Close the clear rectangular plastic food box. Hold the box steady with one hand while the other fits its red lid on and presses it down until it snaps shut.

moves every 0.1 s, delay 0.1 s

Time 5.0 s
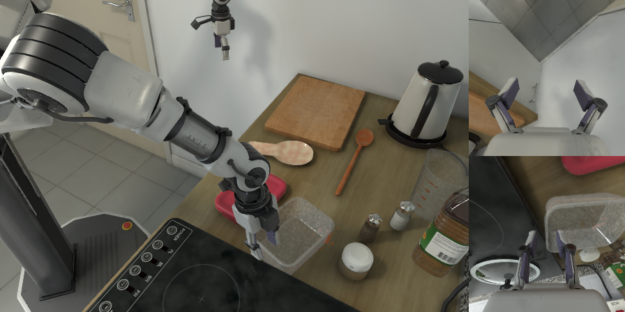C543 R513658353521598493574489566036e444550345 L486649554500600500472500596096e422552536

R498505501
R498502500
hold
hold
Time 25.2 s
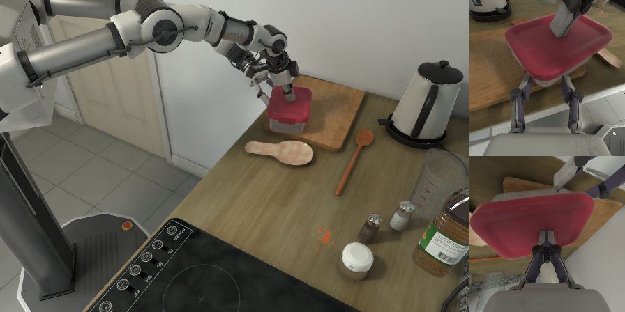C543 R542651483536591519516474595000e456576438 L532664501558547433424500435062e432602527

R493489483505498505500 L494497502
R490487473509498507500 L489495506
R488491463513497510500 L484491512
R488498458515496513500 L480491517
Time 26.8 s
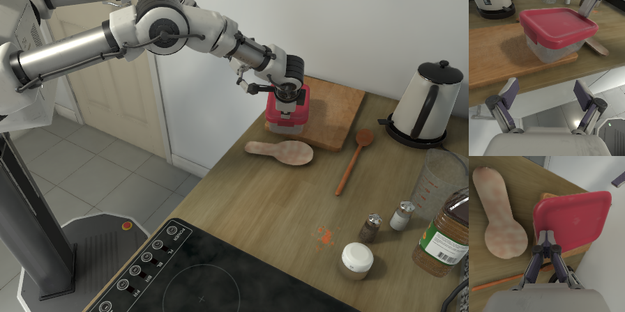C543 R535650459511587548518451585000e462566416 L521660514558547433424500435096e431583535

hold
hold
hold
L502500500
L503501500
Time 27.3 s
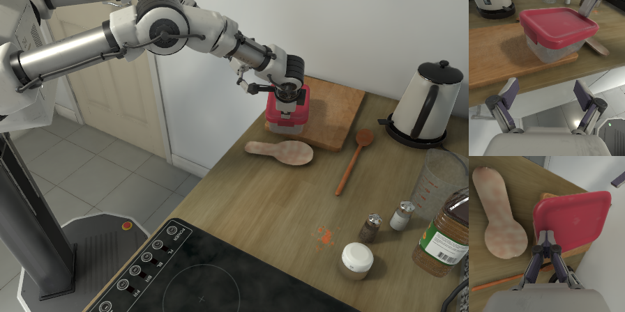C543 R536650460511587548518451585000e462566416 L521660514558547433424500435096e431584535

hold
hold
hold
R499506501 L500500500
R499504501
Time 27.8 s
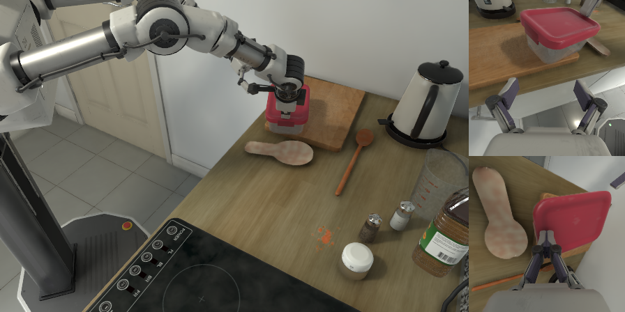C543 R536650460511587548518451585000e462566416 L522660514558547433424500435096e431585535

R499501500
R498498500
R497494499
R497491499500500500536
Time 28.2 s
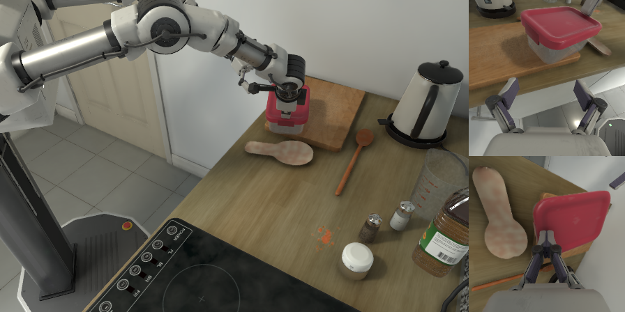C543 R536650460510587548519451585000e462565416 L522661514558547433424499435096e431585535

R497491498
R497492498 L497498500
R498495499
R499497500
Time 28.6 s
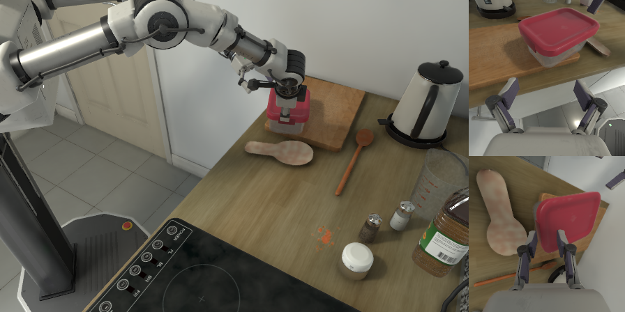C543 R535647459510587548519451585036e461562415 L522660514558547433424500435096e431584535

R499498500
hold
L498499499
hold
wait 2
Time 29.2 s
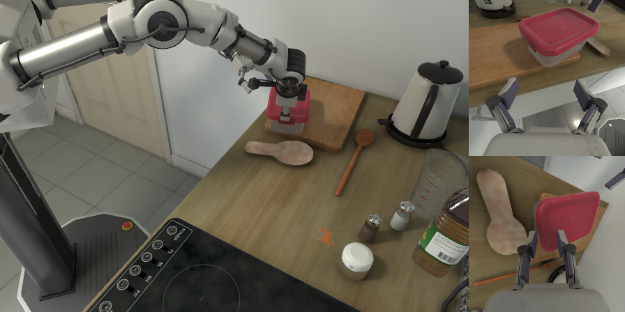C543 R535646459510587548519451585036e461562415 L522661514558547433424500435096e431584535

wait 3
R499501500
R499503501
R499506501500499499500
R499508500500498499500
R499509500500498500500
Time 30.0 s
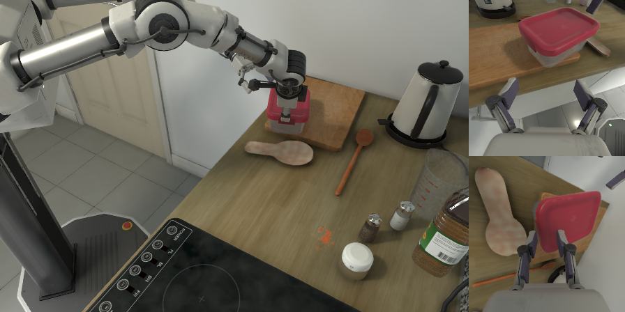C543 R536648459510587548518451585036e461564415 L522661514558547433424500435096e431584535

R499509500
R499507500500499500500
R499504500
R499501500
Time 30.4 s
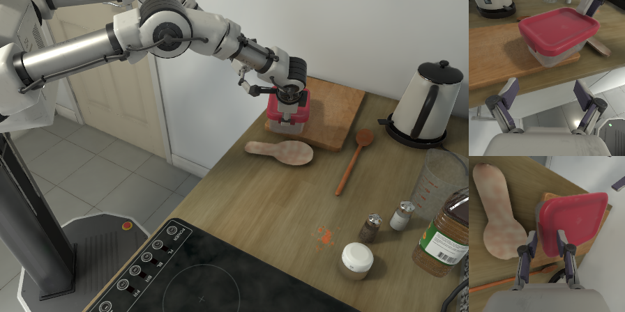C543 R536652459509587548516451586036e463567415 L522661514558547433424500435096e431584535

hold
hold
R498499500500500500464
hold
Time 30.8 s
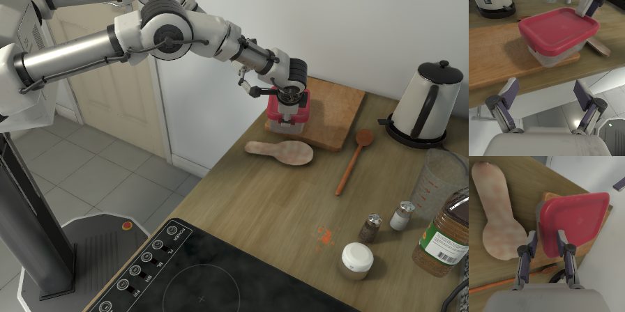C543 R536652459509587548516451586036e463568415 L522661514558547433424500435096e431584535

hold
hold
hold
hold
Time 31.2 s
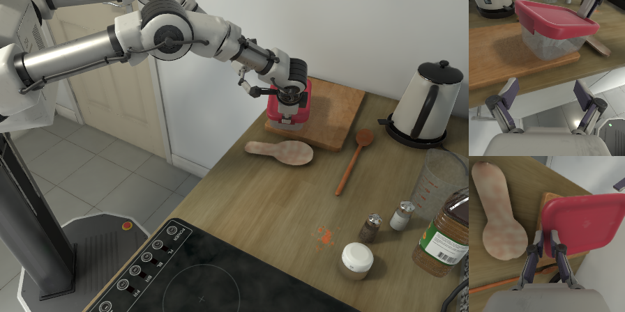C543 R536653460509588548516452586012e463568416 L522661514558547433424500435096e431584535

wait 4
R498498499
hold
hold
R498498500
hold
R498497500
R498493500
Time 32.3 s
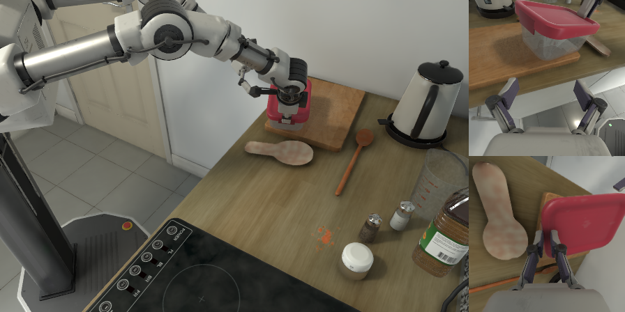C543 R536652459509588547516452586012e463568416 L522661514558547433424500435096e431584535

R497489498
R496483492500501500500
R494479484499502500500
R492480472499505500500
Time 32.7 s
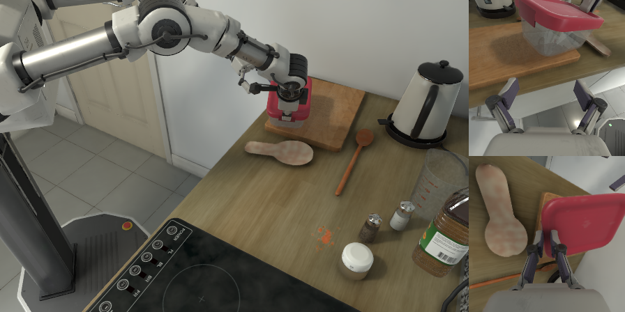C543 R536649458509588547517452586012e462564415 L522661514558547433424499435096e431584535

R490484460498507501500
R488488452498508502500
R487490448498509502500
R487492446497510502500
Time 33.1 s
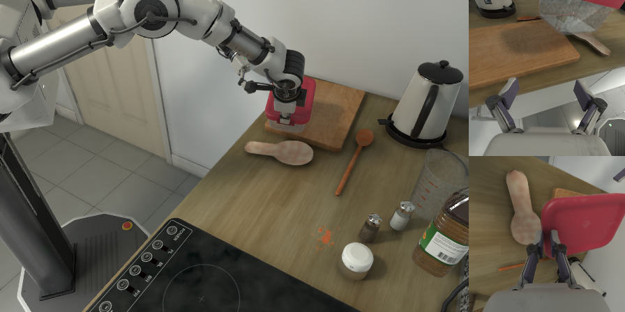C543 R533642443512589544525454585012e459552405 L522661514558547433424500435096e431584535

R487492445497510502500
R487492446497510502500
R487492446497510502500
R487494446496510502500
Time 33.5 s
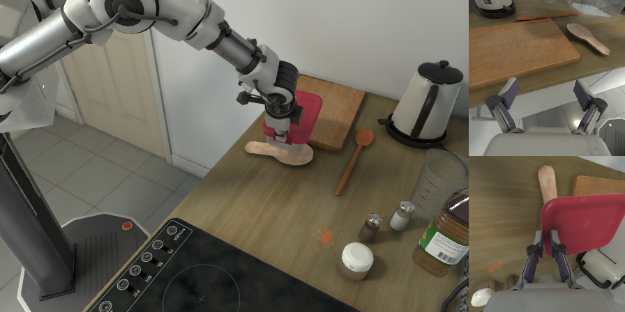C543 R528639420516591539538458582012e455543388 L522661514558547433424500435096e431585535

R487497446496510501500
R487501446497510501500
R487503445497510502500
R488504446496510502500
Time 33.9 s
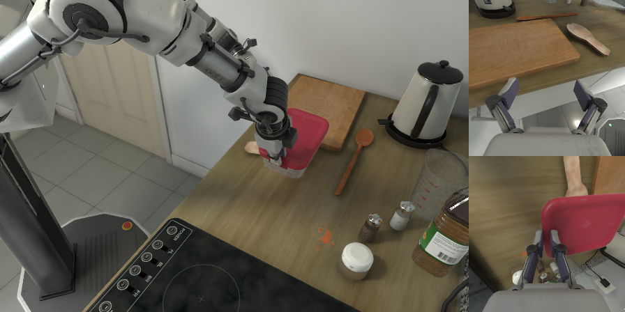C543 R523638400519592533549461578012e449539368 L522661514558547433424500435096e431585535

R487504446496510502500
R487504446496510501500
R487504447497510501500
R488506451497509501500
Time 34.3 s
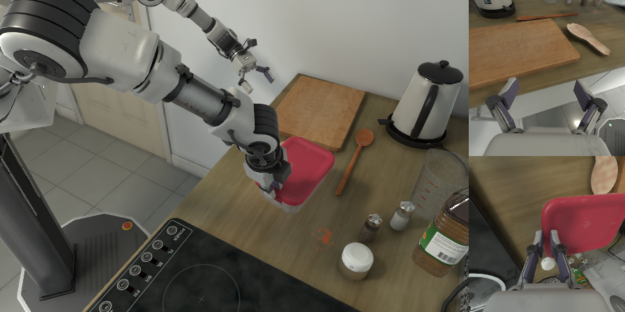C543 R517640374521594526562466571012e442542349 L522661514558547433424500435096e431585535

R489508457497508501500
R492513468497506501500
R494516480498504501500
R496518491
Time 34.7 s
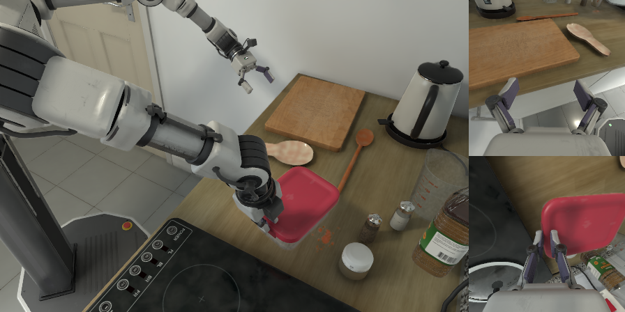C543 R514644357523595521570469564012e435549335 L522660514558547433424500435096e431585535

R498518497
R498514500
R498508500
hold
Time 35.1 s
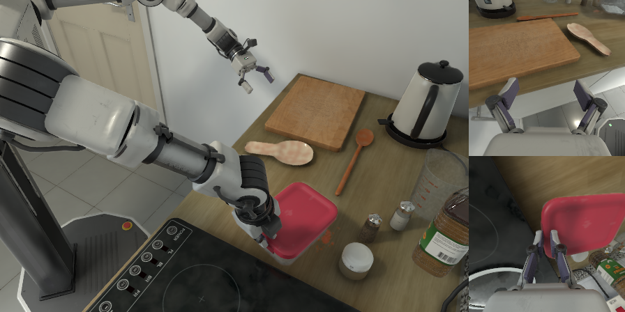C543 R513652354522596519571471564012e438553335 L522661514558547433424500435096e431585535

hold
hold
hold
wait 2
R498498502
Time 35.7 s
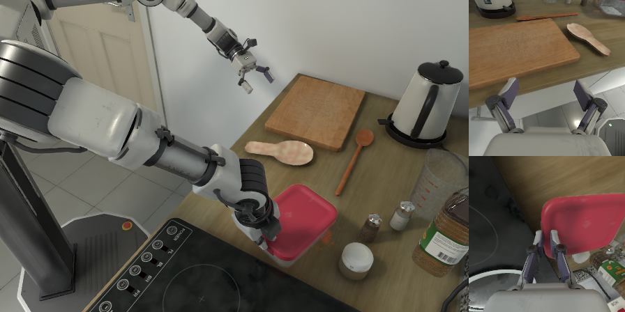C543 R513653354522596519572471563012e438553335 L522661514558547433424500435096e431585535

hold
hold
hold
R497499501
R498501501499500500500
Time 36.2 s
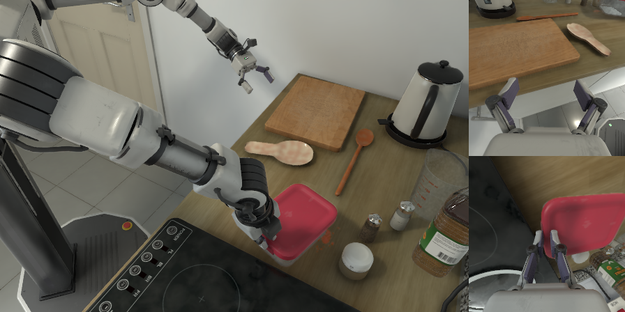C543 R513653354522596519572471563012e438553335 L522661514558547433424500435096e431585535

R498502501498500501500
R499503502498500501500
R499504502498500501500
R499504502498500502500
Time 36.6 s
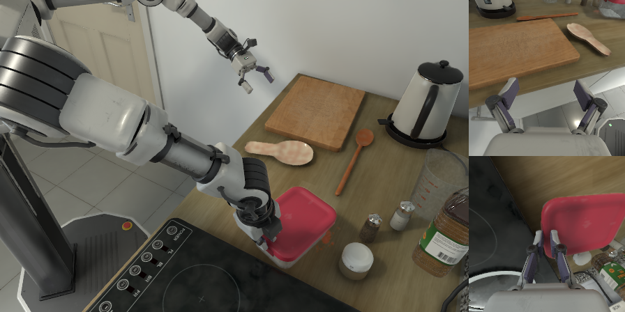C543 R513655355521596517572473564012e440553337 L522661514558547433424500435096e431585535

R498503501
R499500501
R498499501500500500500
hold
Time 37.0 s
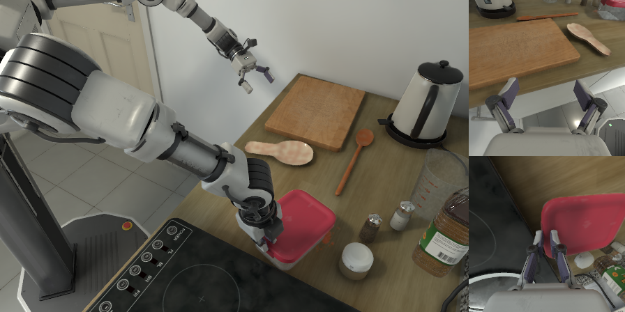C543 R514657355518597516573476564012e442553340 L522661514558547433424500435096e431585535

hold
hold
R498499500499500500512
hold
hold
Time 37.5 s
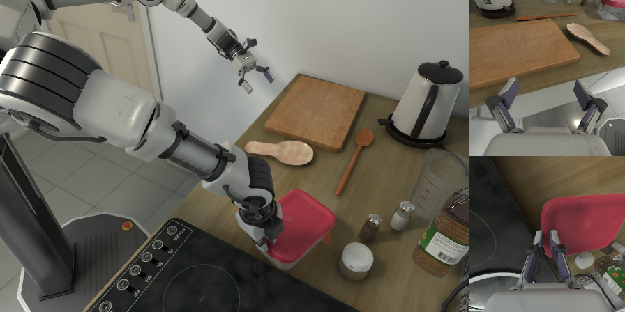C543 R514657355518597515573477565017e443553340 L522661514558547433424500435096e431585535

hold
R498497501
R498494501
R497488501
R495481501
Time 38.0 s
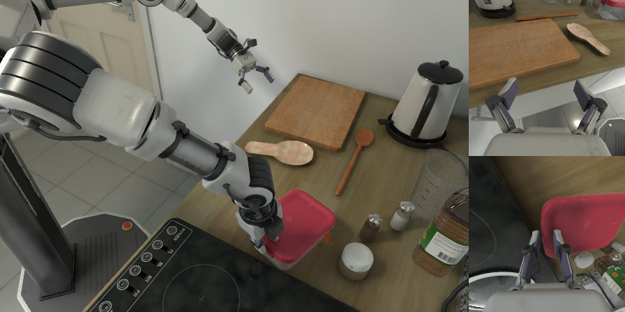C543 R514656355518597515573477565024e442553340 L522661514558547433424500435096e431585535

R493475502500500500540
R490471503500500500540
R488469503500500500540
R487469503500500500540
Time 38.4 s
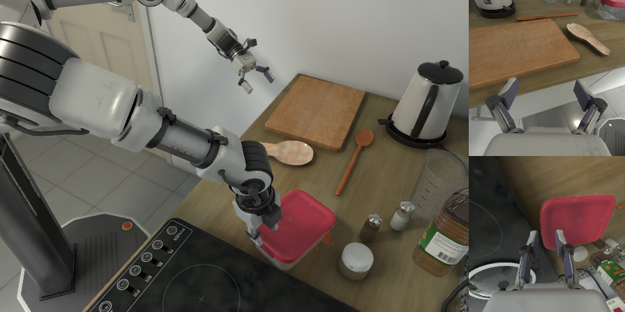C543 R512649355518597515573477565032e437549337 L522661514558547433424500435096e431585535

R489475503500500500530
R492482503
R494490502
hold
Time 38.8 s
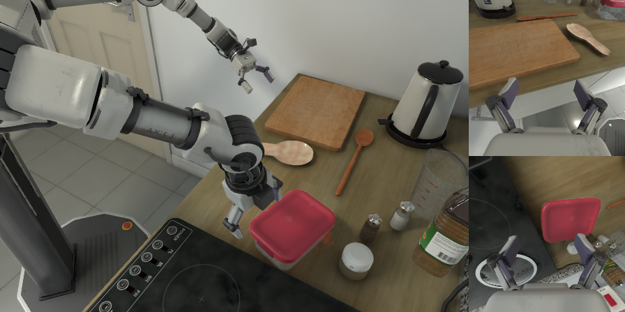C543 R508637357519597515572476565096e430545333 L522660514558547433424500435096e431585535

hold
hold
hold
R498498501
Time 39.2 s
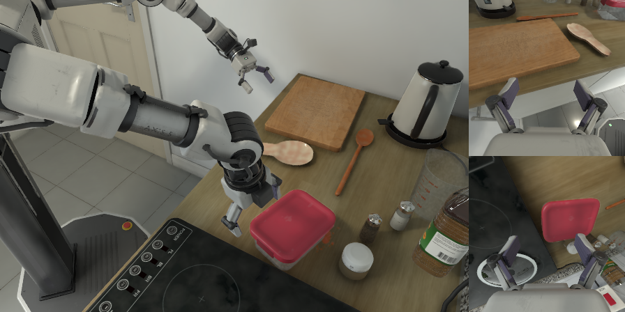C543 R508636357518597515573476565096e430544333 L522661514558547433424500435096e431585535

hold
hold
hold
hold
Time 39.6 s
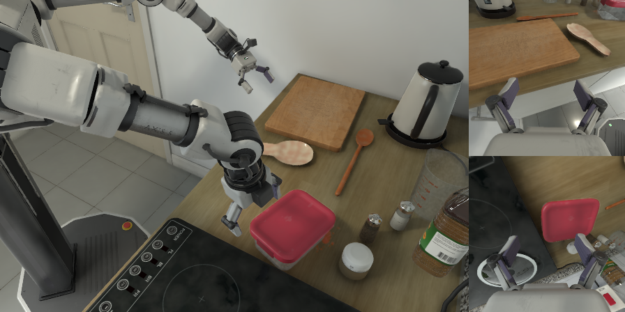C543 R508636357518597515573476565096e430544333 L522661514558547433424500435096e431585535

done
